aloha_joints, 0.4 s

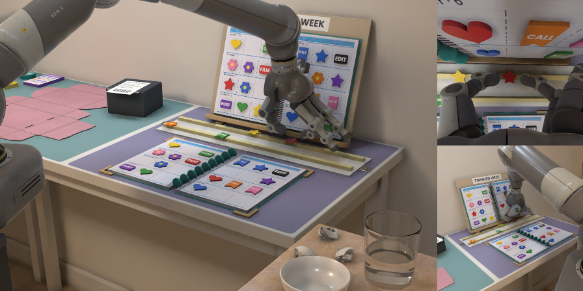R joints 22 59 -45 70 31 68 25, 580 -524 30, 18 -11 -98, -43 -90 2, 39, tips 0 -32 158, 30 124 158, 0 30 160, -30 124 157. Torso joints 723. Base. Camera -916 -667 589, 91 20 -36, 21 -98 -2
[0.388, 1.025, -0.786, 1.221, 0.541, 1.184, 0.428, 0.25, 0.000, -0.032, 0.158, 0.030, 0.124, 0.158, 0.000, 0.030, 0.160, -0.030, 0.124, 0.157, 0.723, 0.000, 0.000, 0.000]

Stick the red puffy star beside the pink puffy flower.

[0.391, 1.033, -0.780, 1.226, 0.555, 1.166, 0.426, 0.20, 0.000, -0.027, 0.158, 0.030, 0.125, 0.157, 0.000, 0.025, 0.160, -0.030, 0.124, 0.157, 0.723, 0.000, 0.000, 0.000]
